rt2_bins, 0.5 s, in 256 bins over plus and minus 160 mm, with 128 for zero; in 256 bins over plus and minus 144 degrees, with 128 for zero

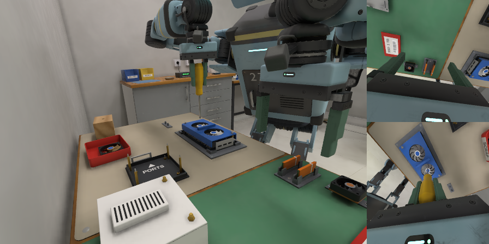R 423 -143 204, -2 -2 -100, 79 -61 0, 27. L 571 173 137, 0 0 -100, -35 -94 0, 110. Base. Camera 912 239 274, -69 -65 -32, -67 74 -6

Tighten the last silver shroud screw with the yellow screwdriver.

0 127 180 128 128 128 178 255 128 128 128 128 128 128 0 128 128 128
